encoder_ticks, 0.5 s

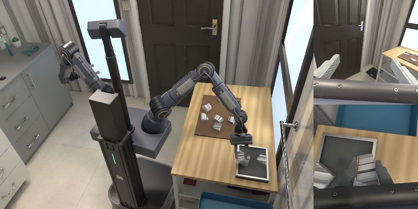R joints 45 36 -53 92 -3 35 -100, 28 -691 854, -45 -19 -87, -38 92 0, 41. L joints 98 9 15 117 62 99 34, 274 413 1075, 83 -56 -7, -56 -83 2, 110. Torso joints 499. Base. Camera -982 -775 2060, 67 38 -64, 42 -90 -10
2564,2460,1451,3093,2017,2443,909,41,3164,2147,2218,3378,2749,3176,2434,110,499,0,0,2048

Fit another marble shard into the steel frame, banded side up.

2685,2535,1466,2951,2101,2580,995,32,3164,2147,2218,3378,2749,3176,2434,110,499,0,0,2048
